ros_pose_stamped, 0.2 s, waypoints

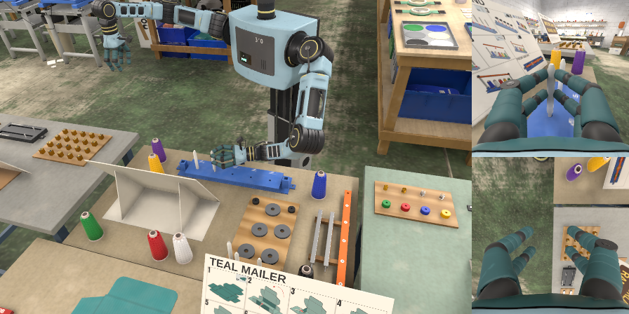R 435 -481 410, 0 0 -100, 86 51 0, 49, tips 19 -33 131, 19 33 131, -19 33 131, -19 -33 131. L 342 -27 102, 76 -65 -2, -65 -76 2, 6, tips 19 12 129, 19 -10 130, -19 -11 130, -19 12 130. Base. Camera 939 844 968, -49 -60 -64, -74 67 -7
right_pose: {position: {x: 0.4350, y: -0.4806, z: 0.4097}, orientation: {x: 0.495, y: 0.869, z: 0.000, w: 0.000}}
right_gripper: {position: 0.0492}
right_thumb: {thumb_x: 0.0186, thumb_y: -0.0326, thumb_z: 0.1308}
right_index: {index_x: 0.0186, index_y: 0.0328, index_z: 0.1310}
right_middle: {middle_x: -0.0186, middle_y: 0.0328, middle_z: 0.1310}
right_ring: {ring_x: -0.0186, ring_y: -0.0328, ring_z: 0.1310}
left_pose: {position: {x: 0.3422, y: -0.0274, z: 0.1021}, orientation: {x: 0.673, y: -0.240, z: 0.654, w: 0.247}}
left_gripper: {position: 0.0058}
left_thumb: {thumb_x: 0.0190, thumb_y: 0.0121, thumb_z: 0.1293}
left_index: {index_x: 0.0186, index_y: -0.0099, index_z: 0.1304}
left_middle: {middle_x: -0.0186, middle_y: -0.0105, middle_z: 0.1302}
left_ring: {ring_x: -0.0186, ring_y: 0.0116, ring_z: 0.1302}
base: {forward: 0.0000, left: 0.0000, turn_left: 0.000}

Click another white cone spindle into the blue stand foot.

right_gripper: {position: 0.0495}
right_thumb: {thumb_x: 0.0186, thumb_y: -0.0328, thumb_z: 0.1308}
right_index: {index_x: 0.0186, index_y: 0.0332, index_z: 0.1311}
right_middle: {middle_x: -0.0186, middle_y: 0.0332, middle_z: 0.1311}
right_ring: {ring_x: -0.0186, ring_y: -0.0331, ring_z: 0.1311}
left_pose: {position: {x: 0.3417, y: -0.0278, z: 0.0959}, orientation: {x: 0.674, y: -0.240, z: 0.654, w: 0.247}}
left_gripper: {position: 0.0000}
left_thumb: {thumb_x: 0.0190, thumb_y: -0.0080, thumb_z: 0.1184}
left_index: {index_x: 0.0186, index_y: 0.0229, index_z: 0.1066}
left_middle: {middle_x: -0.0186, middle_y: 0.0227, middle_z: 0.1077}
left_ring: {ring_x: -0.0186, ring_y: -0.0221, ring_z: 0.1082}
base: {forward: -0.0001, left: -0.0001, turn_left: 0.000}
